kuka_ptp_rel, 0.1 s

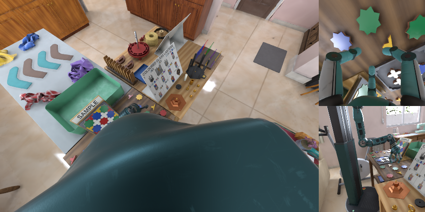R joints -15 -5 107 -29 -75 -131, 395 30 56, -1 1 -100, -83 55 1, 60, tips 0 -38 152, 33 19 152, -33 19 152. Torso joints 739. Base. Camera 84 -24 850, 37 -16 -91, -40 -92 0

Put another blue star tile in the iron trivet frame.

PTP_REL {A1 1.85, A2 2.81, A3 -3.83, A4 0.21, A5 1.39, A6 -0.89}
GRIP(60.1)
